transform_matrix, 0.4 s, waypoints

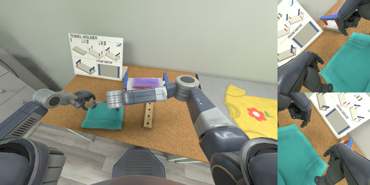R 419 145 857, -1 -1 -100, 95 32 -1, 43, tips 15 7 125, 15 86 126, 6 44 74, -10 41 66, -21 39 60. L 422 314 858, 0 0 -100, -94 33 0, 42, tips 15 -7 124, 15 -86 126, 6 -44 74, -10 -40 66, -21 -39 60. Base. Head 0 52. Camera 109 2 1373, 62 0 -79, 0 -100 0
right matrix: -0.315 0.949 -0.005 0.419 0.949 0.315 -0.005 0.145 -0.004 -0.007 -1.000 0.857; gripper: 0.043; thumb: 0.015 0.007 0.125; index: 0.015 0.086 0.126; middle: 0.006 0.044 0.074; ring: -0.010 0.041 0.066; little: -0.021 0.039 0.060
left matrix: -0.328 -0.945 -0.003 0.422 -0.945 0.328 -0.003 0.314 0.004 0.001 -1.000 0.858; gripper: 0.042; thumb: 0.015 -0.007 0.124; index: 0.015 -0.086 0.126; middle: 0.006 -0.044 0.074; ring: -0.010 -0.040 0.066; little: -0.021 -0.039 0.060
base: 0.000 0.000 0.000
head: 0.001 0.901

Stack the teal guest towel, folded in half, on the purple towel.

right matrix: -0.296 0.955 -0.018 0.421 0.955 0.295 -0.008 0.140 -0.003 -0.019 -1.000 0.816; index: 0.015 0.087 0.126; little: -0.021 0.039 0.059
left matrix: -0.299 -0.954 -0.028 0.422 -0.954 0.299 0.002 0.314 0.006 0.028 -1.000 0.815; gripper: 0.043; thumb: 0.014 -0.007 0.125; index: 0.015 -0.087 0.126; middle: 0.006 -0.044 0.075; little: -0.021 -0.039 0.059
